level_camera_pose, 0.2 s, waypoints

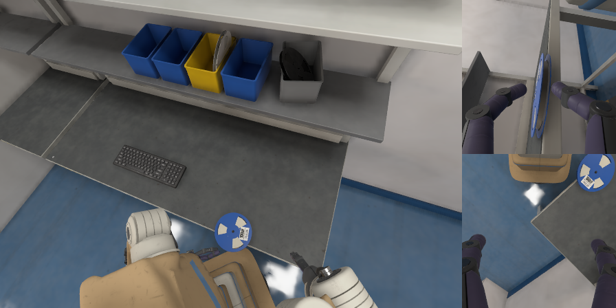R 113 613 -40, 0 100 0, -39 0 92, 126, tips 0 -74 146, 0 74 147. L -199 1087 70, 97 1 26, 4 98 -19, 30, tips 0 24 146, 0 -23 146. Camera 1105, -10 88 46, 99 12 0
R528653240500600500461500592126t500500500i500500500 L450772267597501526504598481030t500500500i500500500

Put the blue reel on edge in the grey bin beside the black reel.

L451773270597500523501600494030
